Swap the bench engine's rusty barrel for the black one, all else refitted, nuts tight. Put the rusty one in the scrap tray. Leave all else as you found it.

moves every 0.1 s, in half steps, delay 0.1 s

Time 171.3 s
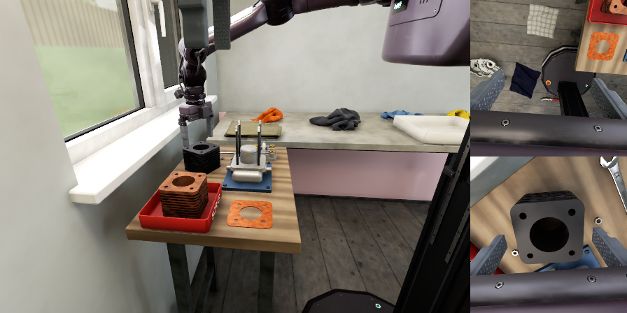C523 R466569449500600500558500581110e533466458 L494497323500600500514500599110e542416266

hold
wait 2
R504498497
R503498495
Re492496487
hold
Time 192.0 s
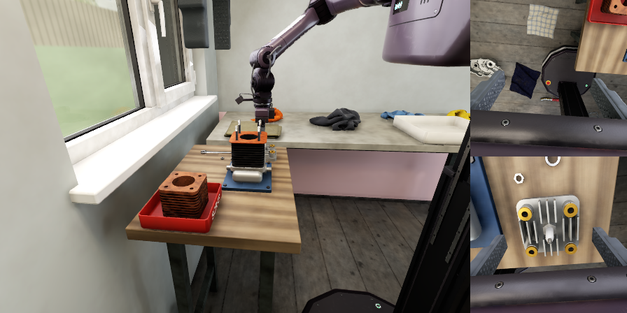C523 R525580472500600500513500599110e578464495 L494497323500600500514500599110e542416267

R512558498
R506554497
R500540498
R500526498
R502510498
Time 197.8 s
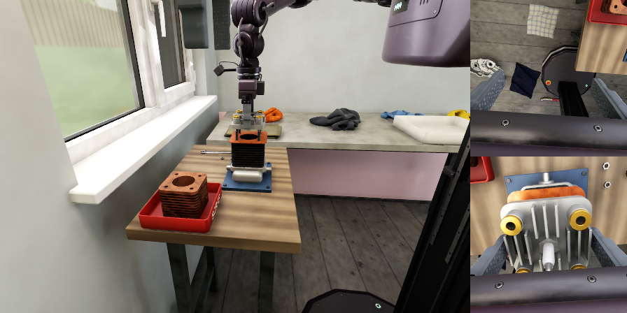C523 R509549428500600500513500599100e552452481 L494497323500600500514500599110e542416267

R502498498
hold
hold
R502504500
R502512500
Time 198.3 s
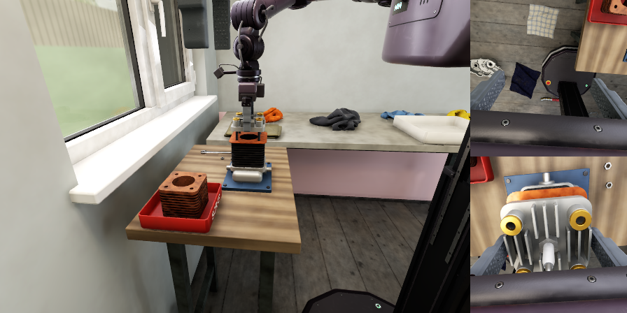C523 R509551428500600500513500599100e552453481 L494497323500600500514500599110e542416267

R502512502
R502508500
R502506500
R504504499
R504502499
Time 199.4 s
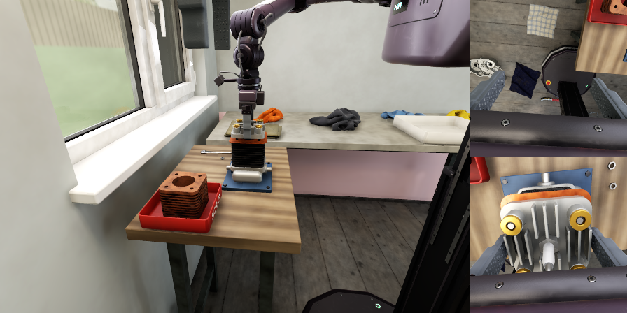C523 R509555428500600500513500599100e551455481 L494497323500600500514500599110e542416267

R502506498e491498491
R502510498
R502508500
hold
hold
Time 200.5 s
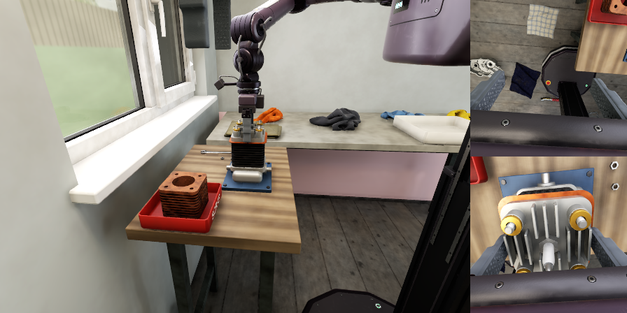C523 R509558428500600500513500599108e550456480 L494497323500600500514500599110e542416267

hold
R504490499
R504474499
R502460500500500500460
R502450500500500500460
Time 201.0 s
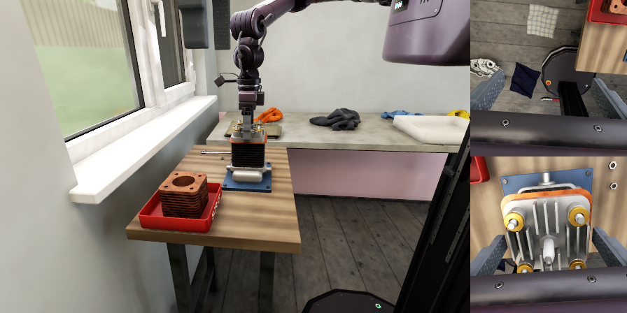C523 R509553428500600500513500599110e551454481 L494497323500600500514500599110e542416267

R502448510500514500460
R499454531500538500500e523480515
R496474553500564500500e527478516
R495496572500586500460e529492518
R493516580500596500460e532514523
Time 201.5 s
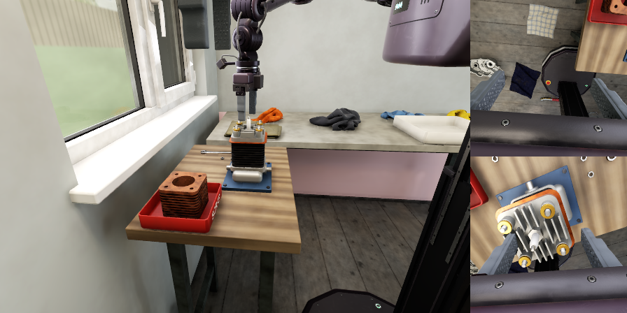C523 R507544439500600500556500583069e559449486 L494497323500600500514500599110e542416267

R493534580500598500460e525524518
R494550576500592500460
R496562565500582500460
R497572555502570500471
R497580545502556500500
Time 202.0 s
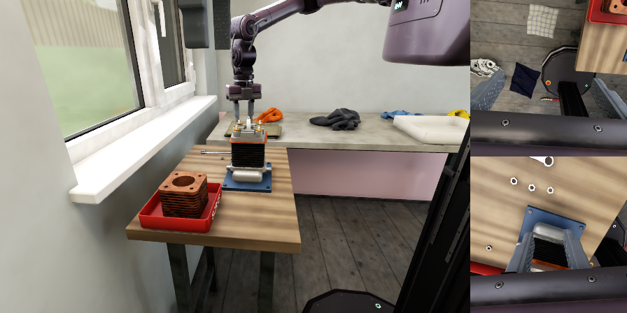C523 R505559459500600500599500515030e564457489 L494497323500600500514500599110e542416267

R499586533500542502500
R500588522500528502500
R500580512500516500500
R501564504500508500500
R502540500500504502500
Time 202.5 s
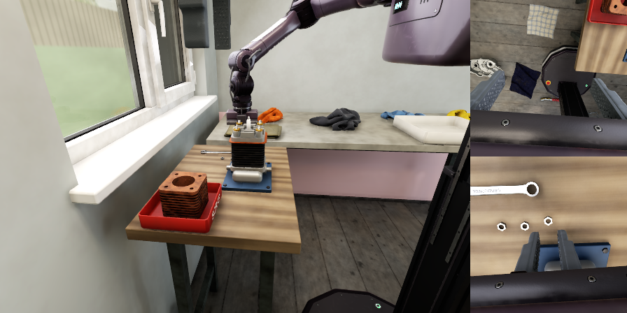C523 R505582464500600500600499490022e560468487 L494497323500600500514500599110e542416267

R502516500
hold
hold
hold
R502520500
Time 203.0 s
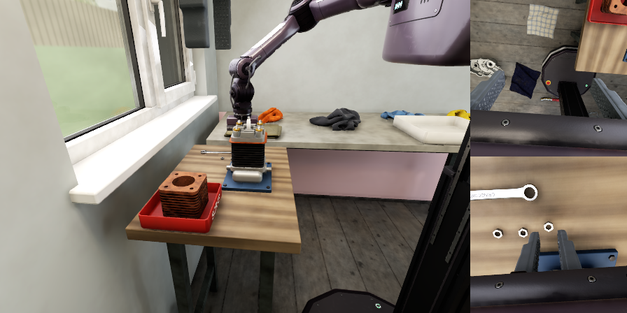C523 R505584465500600500599500490022e560469486 L494497323500600500514500599110e542416267

R502540500500502500500
R502540500
R502530498
R504516499
hold
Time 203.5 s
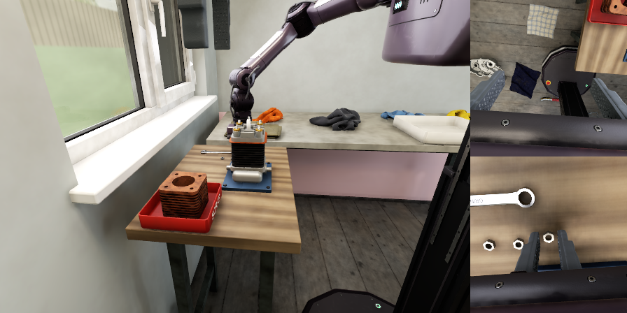C523 R505593465500600500599500489022e558474484 L494497323500600500514500599110e542416267

hold
R502498498500500500478
hold
hold
hold
hold
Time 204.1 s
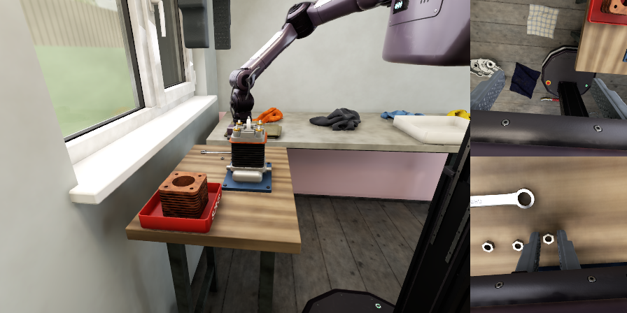C523 R505593465500600500599500489012e558474484 L494497323500600500514500599110e542416267

hold
hold
hold
R502490500
R502478500
R501450496500494500500
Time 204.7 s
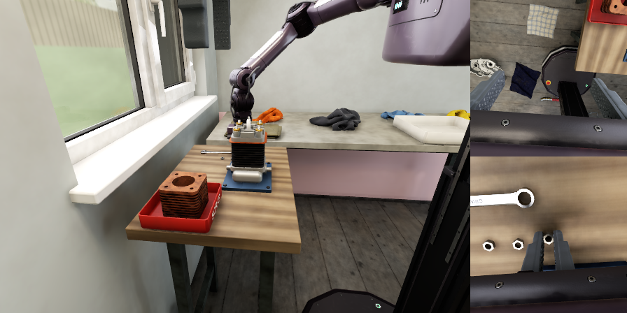C523 R505591465500600500599500489012e558473485 L494497323500600500514500599110e542416267

R503424493502488500500e512460514
R506406487502472500500e512452514
R509398478500452500500e514450514
R509400468500430500500e512452510
R512406460500414498500e507456505
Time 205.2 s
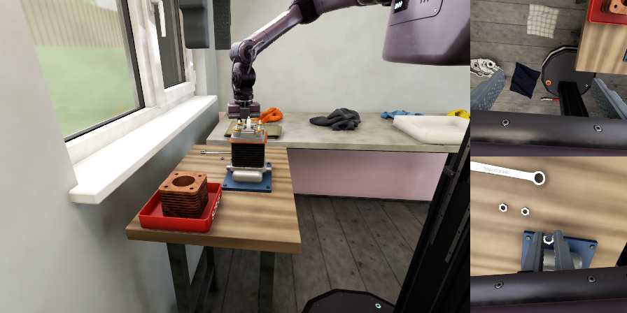C523 R506567460499600500597501526012e564460489 L494497323500600500514500599110e542416267

R513418455500406498500e497464496
R513432455502402500500e493466493
R513442455500400500500e488466490
R513450453500400498500
R513460453500398500500
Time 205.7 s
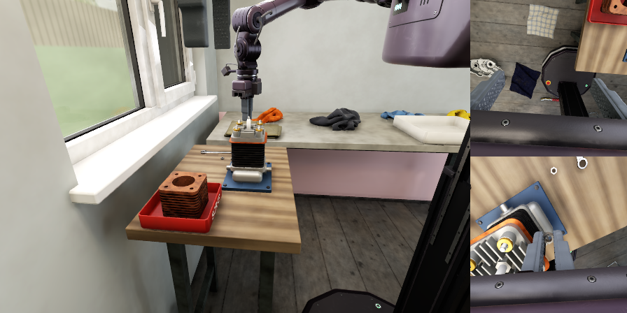C523 R509548448500600500536500593012e564450488 L494497323500600500514500599110e542416267

R513464453500398500500
R513468453500398500500
R513472453500398500500e476472479
R513478453500398500500
R513482455500398500500
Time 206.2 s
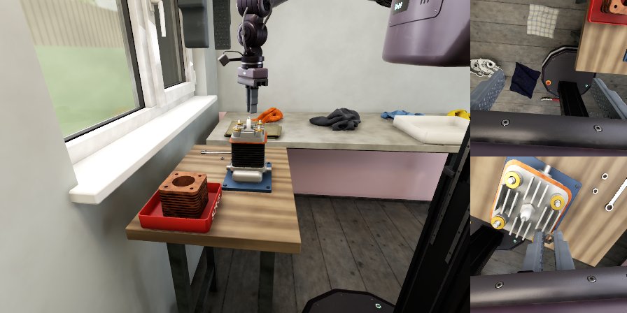C523 R512540435500600500443499582012e559443485 L494497323500600500514500599110e542416267

R513488453500398500500
R513492453500400500500
R513500455500400498500e469482471
R513508455500402498500
R510524462500416500500
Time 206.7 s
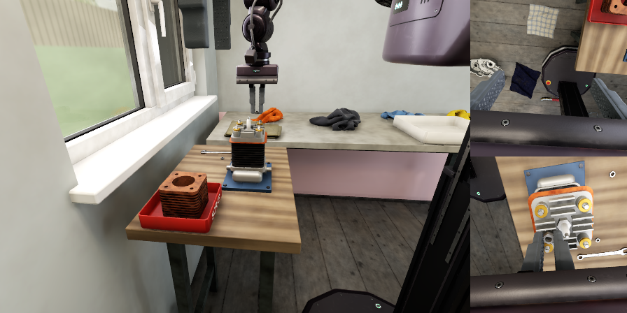C523 R515540423500600500400500500012e552439478 L494497323500600500514500599110e542416267

R508538472498436500500
R506530487498464500500
R504514497
hold
R502500502
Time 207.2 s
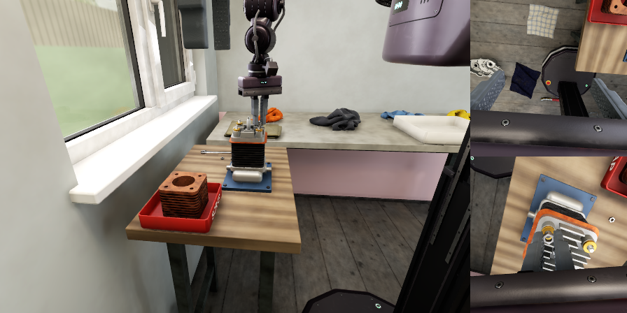C523 R516546419500600500405500469012e548441475 L494497323500600500514500599110e542416267

hold
hold
R502500502
R502502502
R502506502
R502508502
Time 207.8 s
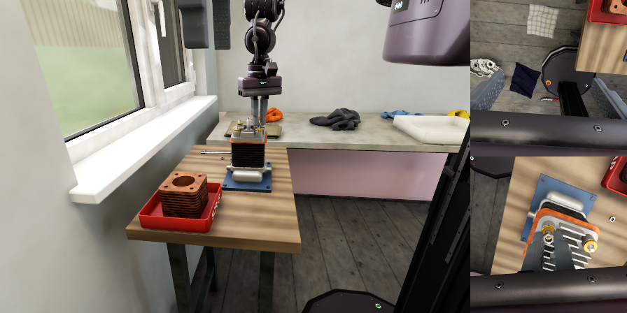C523 R516547419500600500405500470012e548442476 L494497323500600500514500599110e542416267

R502510500
R502508500500508502500
R502504500500548502500
R502504500500590500500e496516499
R502504500500610500500
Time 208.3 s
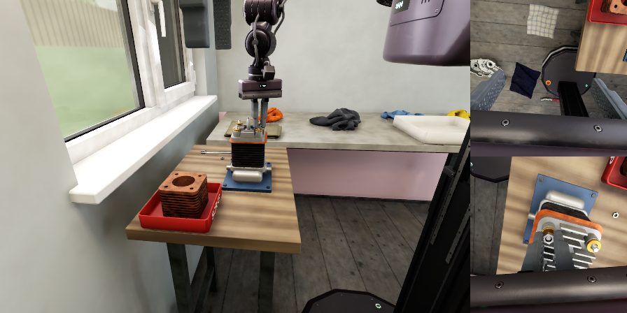C523 R516548419500600500400500504012e548444476 L494497323500600500514500599110e542416267

R502504500500614500500
R502504500500614500500
R502504500500614500500e498518502
R502504500500616500500
R502504500500616500500
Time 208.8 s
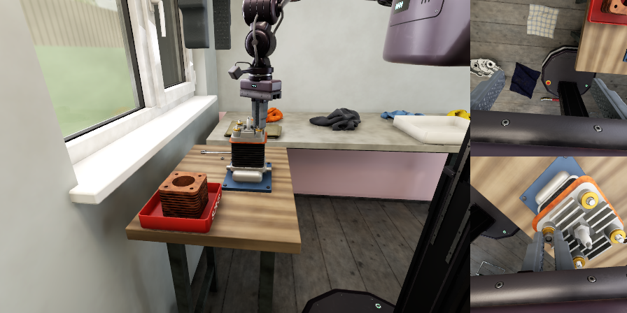C523 R516548419500600500447500585012e549449478 L494497323500600500514500599110e542416267

R500504500500614500500e498516500
R500504500500614500500
R500502502500614502500
R500502502500614502500
R500502502500616500500e498504498
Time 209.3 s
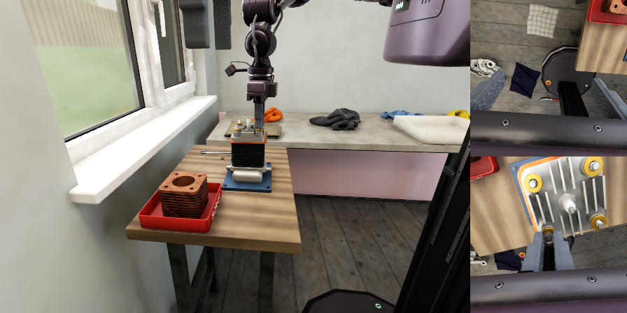C523 R516548419500600500549500587012e550454479 L494497323500600500514500599110e542416267

R500502502500616500500e495490495
R500502502500614500500
R502502502500614500500e500510502
R502502502500616500500e498496498
R502502502500616500500e495494495
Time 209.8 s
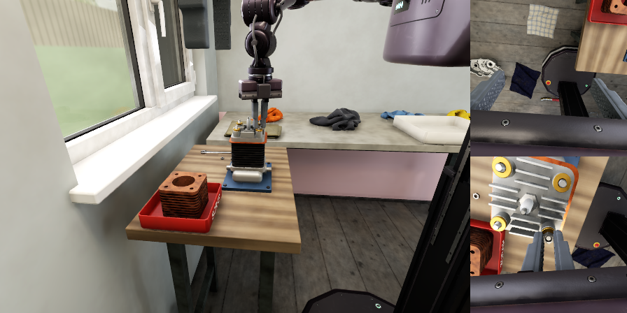C523 R516548419500600500599500486012e549453479 L494497323500600500514500599110e542416267

R502502502500614500500
R502502502500614500500e498506498
R502502502500614500500e498492498
R502500502500614500500
R502500502500614500500e500510502
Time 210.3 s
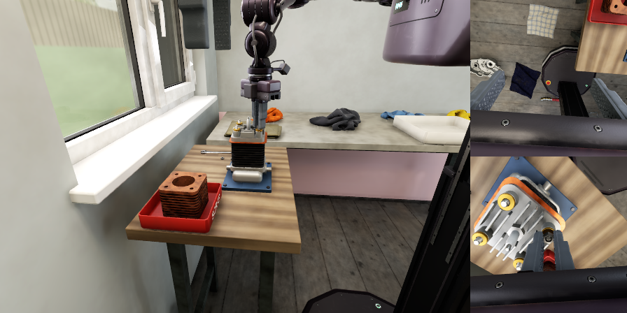C523 R516548419500600500534500406012e549453479 L494497323500600500514500599110e542416267

R502500502500606500500
R502500502500566500500
hold
hold
R502500502500500500500
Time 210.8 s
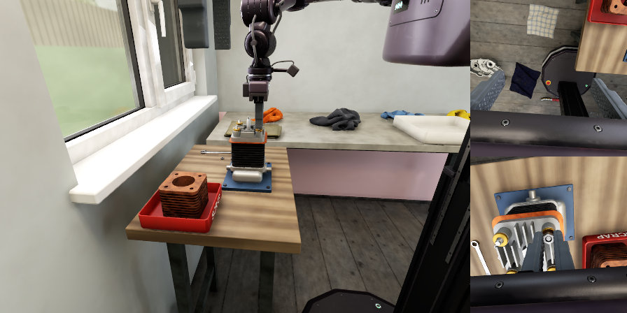C523 R516548419500600500484500401012e550455479 L494497323500600500514500599110e542416267

R502500502500500500510
R502500502500500502508
hold
R502500502500500500500
hold
hold
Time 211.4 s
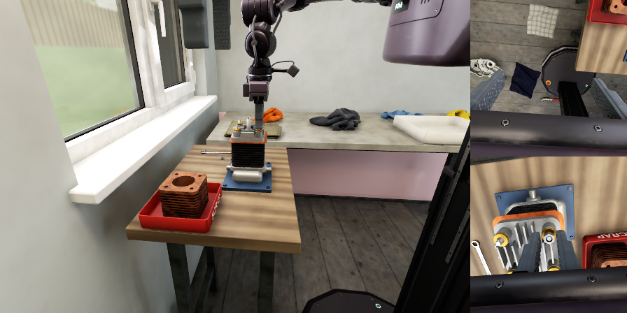C523 R516548419500600500484500401020e550455480 L494497323500600500514500599110e542416267

R502498498500492500500
R504498497500452500500
R502498500500408500500e495486495
R502500500500390500500
R502500500500386500500e495482495
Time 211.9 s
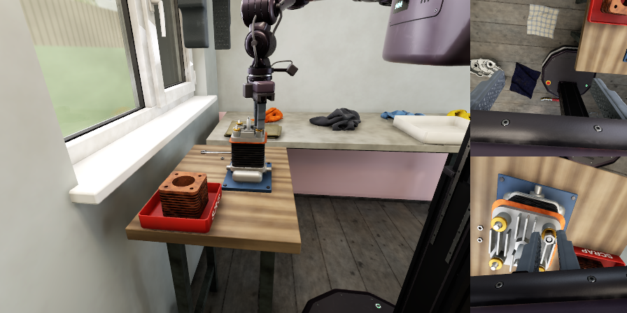C523 R516548419500600500540500408020e549452479 L494497323500600500514500599110e542416267

R502500500500386500500
R502498500500386500500
R502498500500384500500e494480491
R502498500500386500500
R502498500500386502500
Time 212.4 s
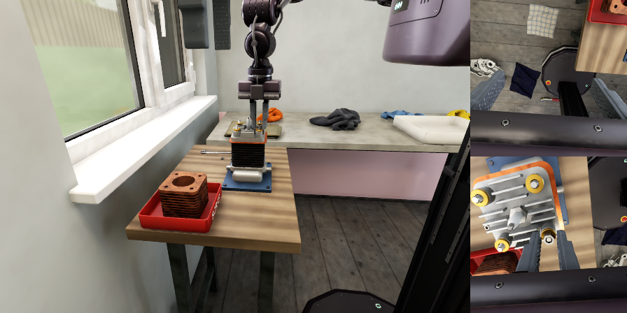C523 R516548419500600500600500494020e548448477 L494497323500600500514500599110e542416267

R502498500500386502500e497484494
R504500501500386500500
R502498500500386500500e494480489
R502498500500386500500
R502498500500386500500
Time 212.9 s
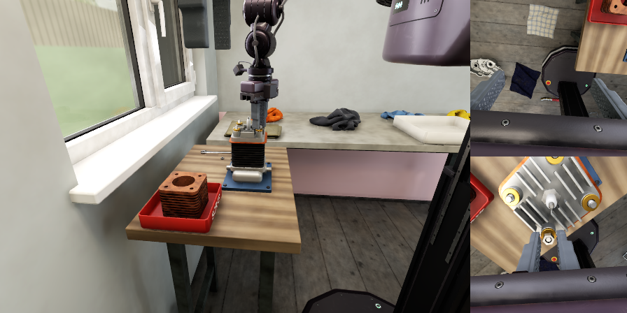C523 R516548419500600500552500585020e548443475 L494497323500600500514500599110e542416267

R504500501500386500500e494482485
R502500500500386500500e494490491
R502498500500384500500e498502498
R502498500500386500500
R502498502500386502500e500504502
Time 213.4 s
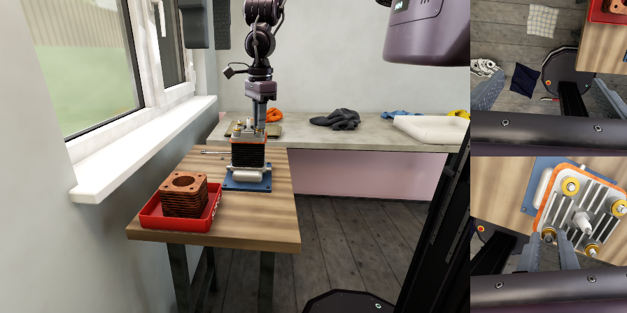C523 R516548419500600500448500585020e547440474 L494497323500600500514500599110e542416267

R502498500500386502500
R502500500500386500500e498502498
R502500500500386500500e498506500
R502500502500386500500
R502498502500394500480
